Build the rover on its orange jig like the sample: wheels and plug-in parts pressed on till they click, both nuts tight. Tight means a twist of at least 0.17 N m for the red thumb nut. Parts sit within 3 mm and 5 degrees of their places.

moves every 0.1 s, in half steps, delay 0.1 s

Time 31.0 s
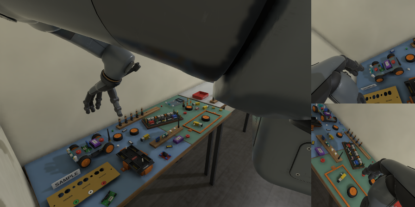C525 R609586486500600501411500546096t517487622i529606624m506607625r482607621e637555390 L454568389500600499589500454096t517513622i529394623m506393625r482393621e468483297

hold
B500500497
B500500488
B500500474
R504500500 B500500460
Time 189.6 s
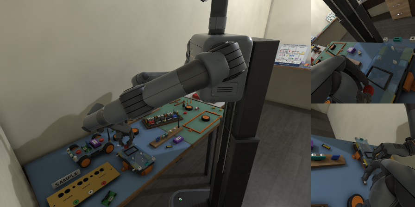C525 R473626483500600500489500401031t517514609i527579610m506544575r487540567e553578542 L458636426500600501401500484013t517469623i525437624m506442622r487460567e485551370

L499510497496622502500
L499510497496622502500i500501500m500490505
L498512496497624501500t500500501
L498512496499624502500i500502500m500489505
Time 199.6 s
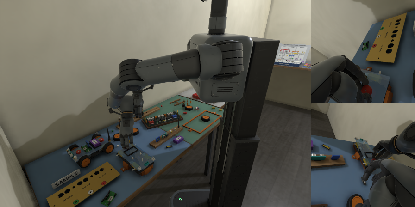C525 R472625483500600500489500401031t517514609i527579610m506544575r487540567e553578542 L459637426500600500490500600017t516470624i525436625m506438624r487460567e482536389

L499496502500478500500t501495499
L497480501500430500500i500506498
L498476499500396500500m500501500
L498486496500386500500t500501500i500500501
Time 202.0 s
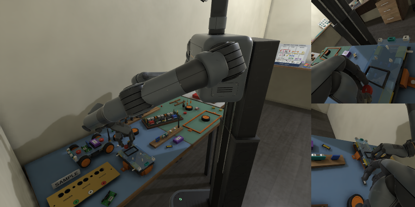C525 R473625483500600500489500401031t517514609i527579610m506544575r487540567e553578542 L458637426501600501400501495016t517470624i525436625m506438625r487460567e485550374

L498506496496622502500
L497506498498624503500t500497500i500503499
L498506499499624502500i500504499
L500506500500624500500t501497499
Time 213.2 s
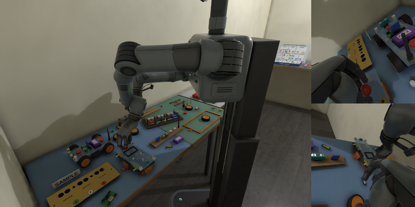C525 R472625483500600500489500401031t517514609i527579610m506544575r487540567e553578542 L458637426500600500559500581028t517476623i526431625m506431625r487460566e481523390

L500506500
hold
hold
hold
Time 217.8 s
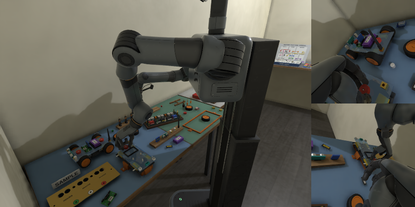C525 R472625483500600500489500401031t517514609i527579610m506544575r487540567e553578542 L458639425500600499597501524018t516471623i525436624m506436625r486457556e481515388

Lt500506500i501494500m500494500r500501502
Li501492500m500493500r500501505
L499500497t501505501i501492500m500493500r500502506
L501494498i501494500r500502506
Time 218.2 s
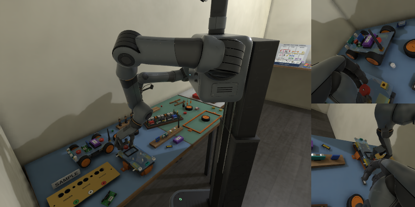C525 R472625483500600500489500401031t517514609i527579610m506544575r487540567e553578542 L458639425500600499597501524026t516474622i525432624m506431624r487458559e481515388

L502486501500494500500t500499501i500500501m500501500r500501506
L499478502502462501500t501487497i499508499m500508498r500500502
L496476502502428501500t503471491i499516497m500515496r500499498
L496490502500414500500t504465485i498519494m500518493r500500497
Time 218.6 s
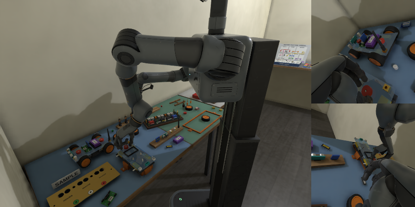C525 R472625483500600500489500401031t517514609i527579610m506544575r487540567e553578542 L458637425499600500594501535026t517472623i526430624m506430624r487460566e481514388

L499504502501418498500t499513503i500495501m500495502r500500502
L499508502501448498500i501490503
Lt498523507r500500503
L501500498500498500500
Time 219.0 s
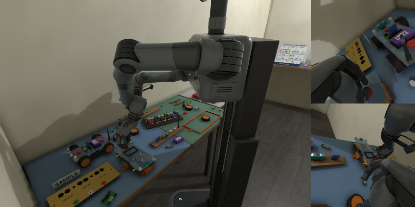C525 R472626483500600500489500401031t517514609i527579610m506544575r487540567e553578542 L458636426500600500562500578015t518466621i525434624m506434623r487460566e480521389

hold
hold
L503506499
L506514499499502502500
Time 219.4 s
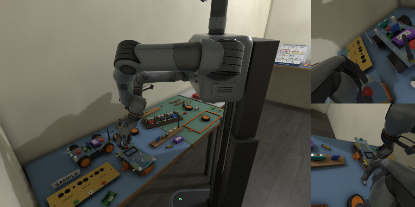C525 R472625483500600500489500401031t517514609i527579610m506544575r487540567e553578542 L458636425500600500561500579028t517475624i525431625m506431624r487460567e480522389

L504514498
L503510499
hold
L501502498
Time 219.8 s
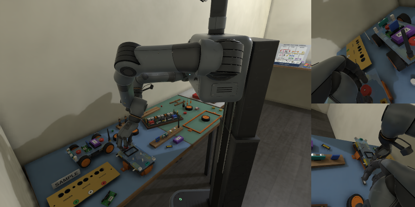C525 R472625483500600500489500401031t517514609i527579610m506544575r487540567e553578542 L458638425499600500562501579028t517476624i525431625m506431624r487460567e481523390

hold
Lm500500501
Lt500496500i500503500m500502501
Lt500494500i500505500m500504501
Lm500505500
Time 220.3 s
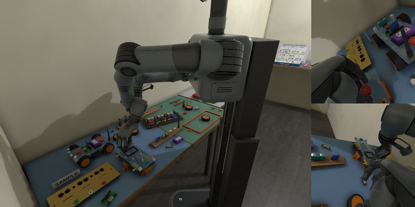C525 R472626483500600500489500401031t517514609i527579610m506544575r487540567e553578542 L458638425499600500562501578024t517474624i525433625m506432625r487460567e481523390

Lt500501500i500505500m500506500
Lt500501500i500501500m500506500
Lt500499500m500501500
Lt502477493i499510497m500508496r500500499
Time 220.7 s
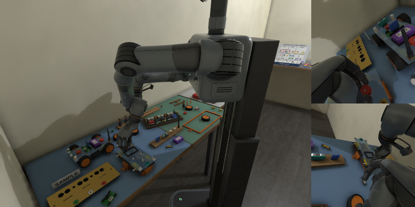C525 R472626483500600500489500401031t517514609i527579610m506544575r487540567e553578542 L458639425499600500562501578020t517474624i525436625m506438625r487460567e481523390

Lt505459481i498520492m500516491r500500497
Lt508449469i498527487m500524486
L500502500t509452471i498528487m500523487r500500497
L500502500500506500500t509457476i498526489m500520489r500500497
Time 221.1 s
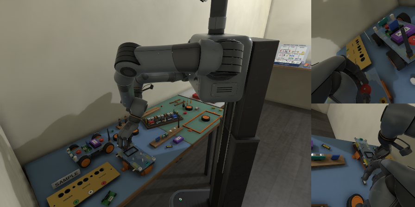C525 R472626483500600500489500401031t517514609i527579610m506544575r487540567e553578542 L459639425499600500562501579014t515468623i525436625m506440623r487460564e481524390

L500502500501540498500t508463482i498523491m500517492r500500497e501476503
L501502498501568498500t509458477i498525489m500519490r500500497
L501502498500552500500t508454473i498528488m500521489r500500497
Lt506452470i498530486m500520488
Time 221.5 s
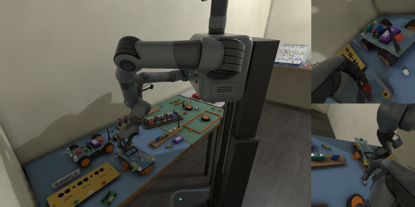C525 R472625483500600500489500401031t517514609i527579610m506544575r487540567e553578542 L459639425500600500583500556013t520468623i525436625m506442623r487459560e481519390

L499502502498506499500m500519489r500499498
Lt504453471r500499498
L499502502
L499502502500496500500
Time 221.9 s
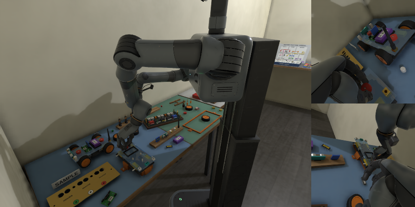C525 R472625483500600500489500401031t517514609i527579610m506544575r487540567e553578542 L459639425500600499585501553013t521468623i525435625m506442623r487459557e481518390

L499504502500474500500t503453471r500499499
L497504501500456500500
L497504501501468498500
L498504499501488498500
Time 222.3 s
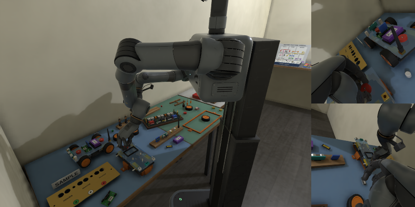C525 R472625483500600500489500401031t517514609i527579610m506544575r487540567e553578542 L459639425499600499573501569013t517468623i525436625m506441623r486458556e481521391

hold
hold
L499504497500500500500t503474490i499516495m500511495
Lt500499500i500501500m500501500
Lt500501500i500499500m500499500
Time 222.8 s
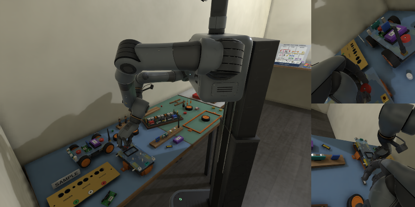C525 R472625483500600500489500401031t517514609i527579610m506544575r487540567e553578542 L459639425500600500571501570014t516468623i525436625m506440624r486458556e481521391

Lt500501499i500498500m500498500
Lt500500499i500498500m500498500
Lt500501499i500497500m500497500
L500502500t500506500i501493500m500492501r500501504
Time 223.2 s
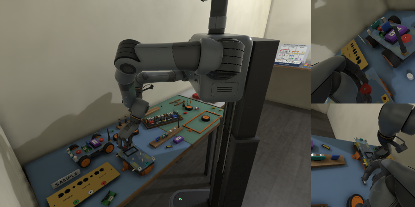C525 R472625483500600500489500401031t517514609i527579610m506544575r487540567e553578542 L459639425500600500571501570019t516472623i525434625m506439623r486458556e481521391

Li501493500m500490501r500502506
Lt501503501i501493500m500490501r500502508
Lm500494501
Lm500496501r500500504
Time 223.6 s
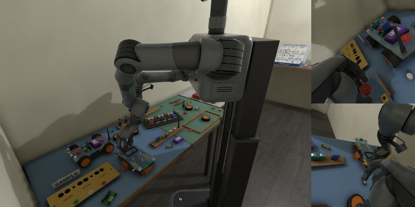C525 R472625483500600500489500401031t517514609i527579610m506544575r487540567e553578542 L459639425500600500571501570031t516477623i526428624m506430624r487460562e481522391

Lt500499500i500501500m500499500
Lt502484497i499508499m500507498r500499500
Lt503469490i499516497m500514495r500500497
Lt505460481i498521494m500520492
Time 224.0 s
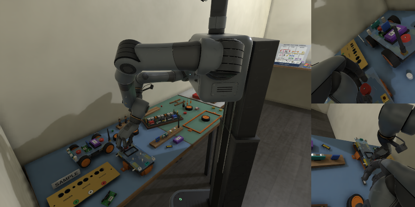C525 R472625483500600500489500401031t517514609i527579610m506544575r487540567e553578542 L459639425500600500571500570022t517469622i526431624m506431623r487459566e481522390

Lt503473488i499514496m500511496r500500497
Lt503479492i499512497m500507499r500500497
L498496496t502487496i499508498m500503500
L498490496t501494499i500504500m500500501r500500497
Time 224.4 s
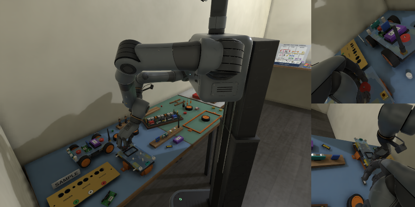C525 R472625483500600500489500401031t517514609i527579610m506544575r487540567e553578542 L459639425500600500571500570015t517466622i525432624m506436623r487459561e481522391

L498484499500490500500t500501500i500501500m500496501
L497480501500472500500t500504501i500499500m500495501r500499497
L499484502500470500500t500504501r500499499
L501492503500484500500t500505500i500500501m500499500r500500502
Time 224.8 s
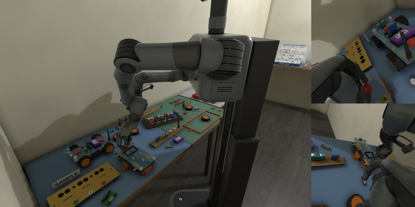C525 R472625483500600500489500401031t517514609i527579610m506544575r487540567e553578542 L458636425500600500562501579021t517469623i526431624m506432624r487459558e481521390

Lt500506501m500500501r500501506
hold
Lr500500506
L497504498t500501500r500500504
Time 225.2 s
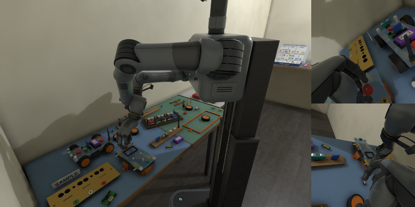C525 R472626483500600500489500401031t517514609i527579610m506544575r487540567e553578542 L458636426500600500559501581028t517475624i525431625m506431625r487460564e481521390

L493512496
L494516494501500498500
L498514496
L498508499
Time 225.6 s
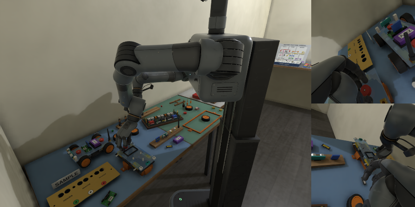C525 R472626483500600500489500401031t517514609i527579610m506544575r487540567e553578542 L457638425500600500559500581028t517476624i525431625m506432625r487460567e481523390

Lm500499500
hold
Li500499500
Li500499499
Lt500494500i499506500m500505500
Li500505500
